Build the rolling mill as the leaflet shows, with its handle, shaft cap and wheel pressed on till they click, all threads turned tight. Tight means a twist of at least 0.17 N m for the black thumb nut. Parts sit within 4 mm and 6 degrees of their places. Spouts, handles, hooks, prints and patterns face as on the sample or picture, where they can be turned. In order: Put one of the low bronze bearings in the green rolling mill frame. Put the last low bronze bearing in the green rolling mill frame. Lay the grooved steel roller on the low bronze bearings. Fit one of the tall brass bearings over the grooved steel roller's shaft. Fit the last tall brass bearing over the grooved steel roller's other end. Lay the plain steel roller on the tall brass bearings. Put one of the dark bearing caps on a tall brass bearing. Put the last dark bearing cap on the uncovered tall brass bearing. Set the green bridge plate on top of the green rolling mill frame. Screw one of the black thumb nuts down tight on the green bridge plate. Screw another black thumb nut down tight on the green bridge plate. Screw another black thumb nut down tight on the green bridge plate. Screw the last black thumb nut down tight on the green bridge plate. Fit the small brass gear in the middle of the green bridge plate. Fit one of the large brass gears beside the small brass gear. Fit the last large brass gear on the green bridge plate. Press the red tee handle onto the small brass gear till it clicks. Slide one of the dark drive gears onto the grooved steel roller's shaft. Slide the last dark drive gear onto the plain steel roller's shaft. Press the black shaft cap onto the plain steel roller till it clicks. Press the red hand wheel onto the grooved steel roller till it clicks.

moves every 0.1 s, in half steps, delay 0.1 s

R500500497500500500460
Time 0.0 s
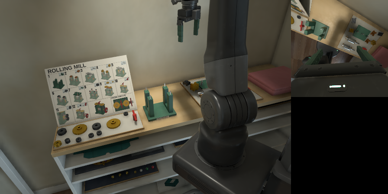C533 R543569473500600500572500570110e544481385

R507506502500502500460
R518518505500506500460
R538540514500512500500
R559564521500520500500
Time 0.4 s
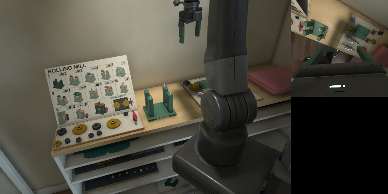C533 R545571474500600500574500567100e545482387

R574580529500524500460
R578586530501526499466
R581588530501526499500
R581588530501526499500
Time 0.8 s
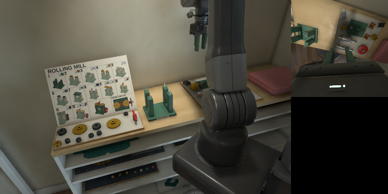C533 R561589481500600500585500553036e547485399

R581588530500526500500
R581586530500526500500
R581586530501526499500
R581586530501526499500
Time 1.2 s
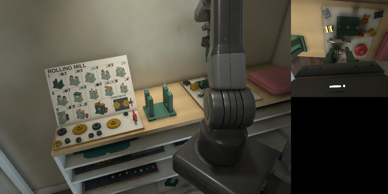C533 R579608488499600499593501536036e554493416

R581588530501526499500
R581588530501526499500
R580584529501526499500
R576580527501524499500
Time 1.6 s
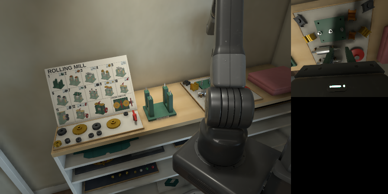C533 R597628495500600500599500517036e564506431

R562566521501520499500
R542544515501514499500
R521522508501508499500
R507508502
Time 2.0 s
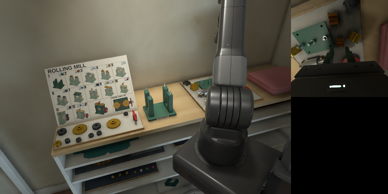C533 R608640500500600500600500503036e573517441

R501500499
hold
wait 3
R497496497
hold
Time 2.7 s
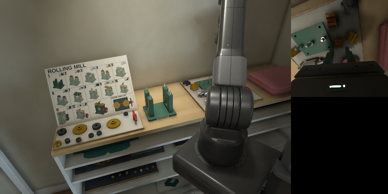C533 R609641500500600500600500503036e574519442

hold
hold
R500510497
R500522497
R499536499
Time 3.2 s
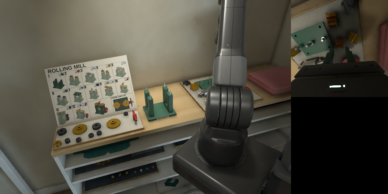C533 R609641500500600500600500503036e574519442

R499542499
R499534499
R499518499
R499506499
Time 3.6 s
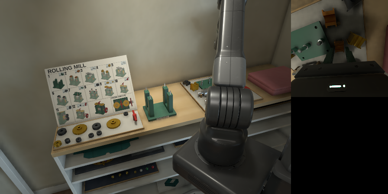C533 R609649500500600500600500503036e575523445

hold
R500498497500500500464
hold
R500500497
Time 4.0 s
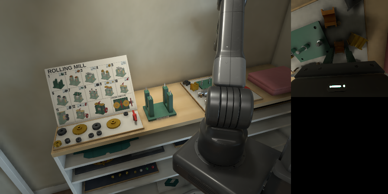C533 R609651500500600500600500503036e575524446

hold
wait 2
R499488499
R499472499
R492450494
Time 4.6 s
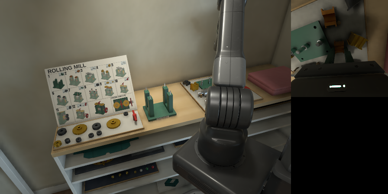C533 R609650500500600500600500503029e575524446

R478436488
R448436475501498501500
R419446461499494501500
R398454451500494500500
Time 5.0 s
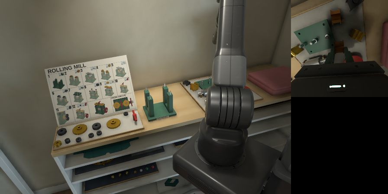C533 R603638497500600500600500503029e571514439

R385460446500494500500
R383462443500494500500
R383464443499494501500
R383464443499494501500
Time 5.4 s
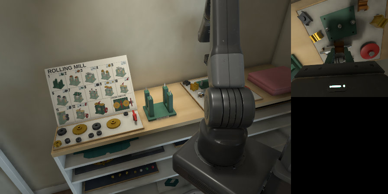C533 R580630486501600500600499508029e557502428

R383464443499494501500
R380464443500494500500
R380464443501494501500
R383464443500492503500
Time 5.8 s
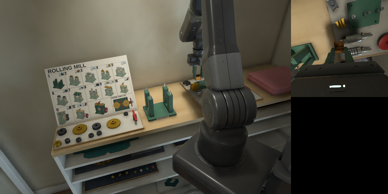C533 R554622474501600500599499512029e544493415

R383464443499492501500
R380466443499494501500
R380472443500494500500
R380482443500494500500
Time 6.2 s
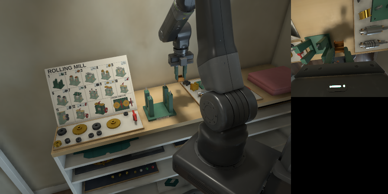C533 R532616464501600500598500517029e535487401

R380494443499494501500
R381504445500494503500
R390508450500494503500
R416508461
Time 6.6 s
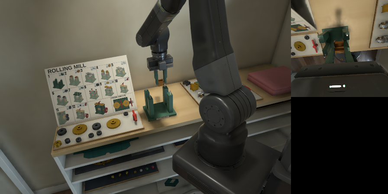C533 R504614450501600500598499522029e526486393

R445506475499498501500
R475502488
R492500497
hold
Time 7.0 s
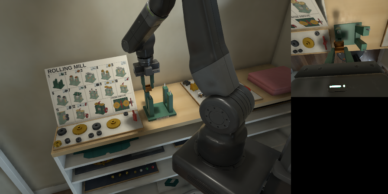C533 R491615444500600500597500524029e521487391

hold
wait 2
R503498500
hold
hold
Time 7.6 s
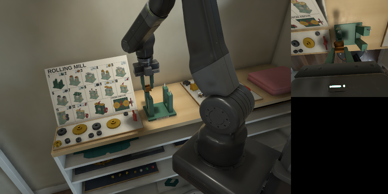C533 R491615444500600500597500524029e520487391

R501500499
hold
R501498499
R501498499
R501502499
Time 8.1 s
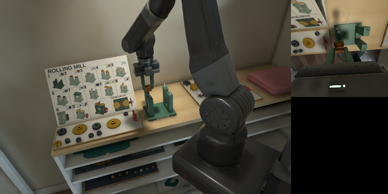C533 R491615444500600500597500524029e520487391

R501508499501498499500
R501516499
R500526500
R501536501
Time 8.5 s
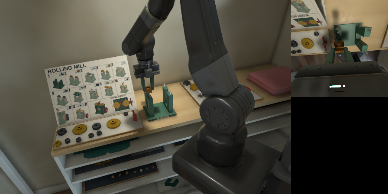C533 R491617444501600500597499525029e519488392

R501546501
R501558499
R501568499
R501574499
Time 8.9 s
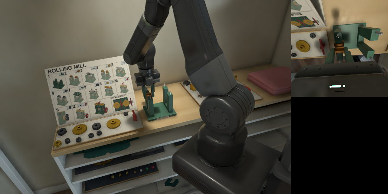C533 R491630444501600500597499525029e513492399

R501566499
R501552499
R501534499
R501518499
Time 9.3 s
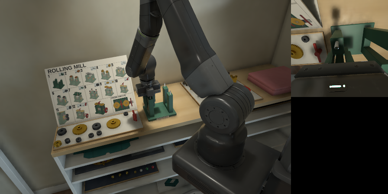C533 R491643444501600500597499525029e504500407

R501506499
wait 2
R501500499500500500510
R501500499500500500509
hold
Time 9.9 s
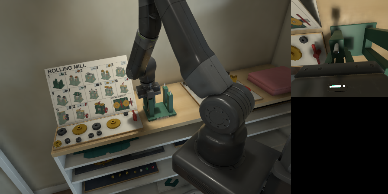C533 R491645444501600500597499525029e503501409

hold
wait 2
R501488499
R501474499
R501448499
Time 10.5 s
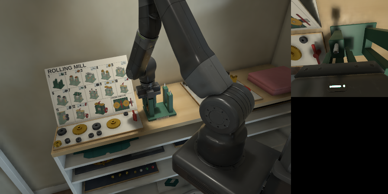C533 R491644444501600500597499525038e503501408

R501418499
R503400500
R508396503
R525412515
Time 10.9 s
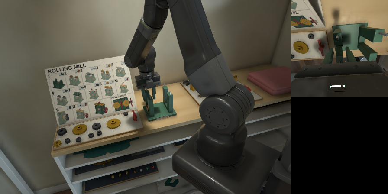C533 R491628444500600500597500525038e513492399

R551442534501502501500
R576472551503504500500
R596492563503504500500
R604502569504504502500
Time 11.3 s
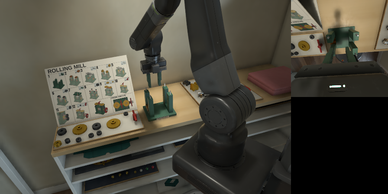C533 R501615451500600501597500524038e524487394

R607508572506504500500
R607514572504504499500
R606522571504504499500
R606526571506504500500
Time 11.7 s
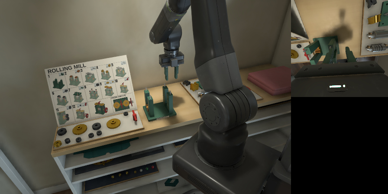C533 R524616467499600504598500521038e532489403

R606530571506504500500
R604532569504506499500
R604532569504506499500
R604530569506504500500
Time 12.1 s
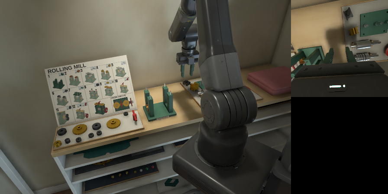C533 R546622482499600506598500517038e540494417

R604530569506504500500
R604532569504504499500
R603532568504504499500
R601530569506504500500
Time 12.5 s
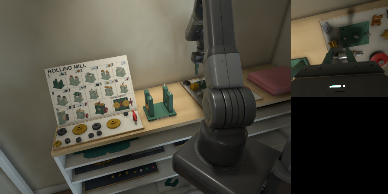C533 R569629497498600509599500514038e552503431

R601530569506504500500
R602530566504504499500
R597528565504504499500
R581524553504504499500
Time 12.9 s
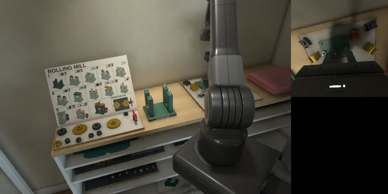C533 R591636512498599512599500511038e564516442

R557518537
R531508521503502500500
R511502506
R501498499
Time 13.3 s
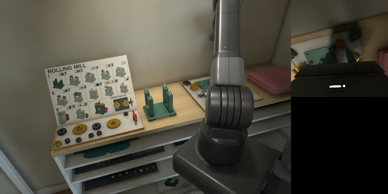C533 R604640521499599513600500510038e571525448

hold
hold
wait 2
R497498497
hold
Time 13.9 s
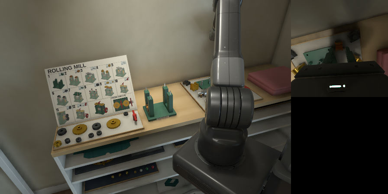C533 R604640522499599514600500509038e572525448

hold
hold
R499510499
R497522503
R496536504
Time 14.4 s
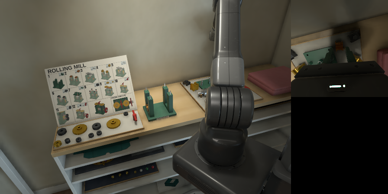C533 R604641522499599514600500509038e572526448

R496540504
R499532501
R500518500
R499506499
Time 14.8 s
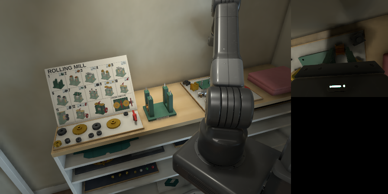C533 R604649523499599514600500509038e572531451

hold
hold
R500498497500500500462
hold
hold
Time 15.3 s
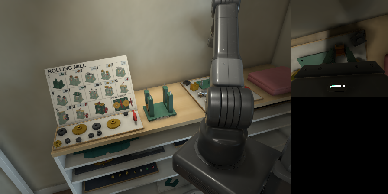C533 R603650523499599514600500509038e572531452

hold
hold
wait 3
R499488499
R496472496
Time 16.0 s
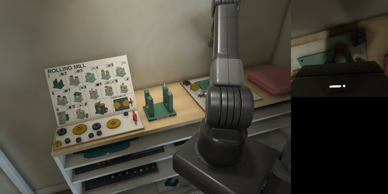C533 R603650523499599514600500509028e572531452

R483444485
R470424474500498500500
R447422456500496500500
R429434443500496500500
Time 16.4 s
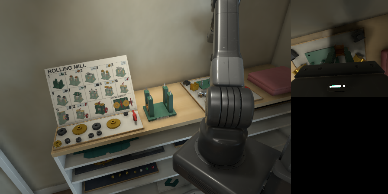C533 R600640520499599514600500510028e569523447

R414450433500496500500
R406464424500496500500
R403472421499496501500
R402472422499496501500
